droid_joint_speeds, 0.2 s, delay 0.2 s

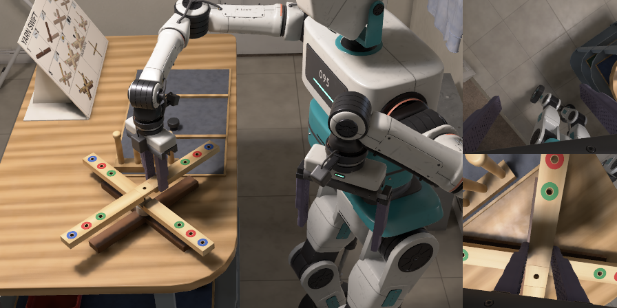R joints 97 23 -99 79 -83 85 32, 526 -109 94, 0 0 -100, -40 92 0, 36. L joints 169 74 -132 111 -60 115 -102, 310 391 321, 0 0 -100, 67 -74 0, 128. Torso joints 381. Base. Camera 789 1193 1287, -25 -72 -65, -94 35 -3

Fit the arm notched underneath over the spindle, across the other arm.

[-0.02, 0.02, -0.01, 0.00, -0.02, -0.02, -0.02, 1.00, 0.00, 0.00, 0.00, 0.00, 0.00, 0.00, 0.00, 0.00, 0.000, 0.000, 0.000, 0.00]
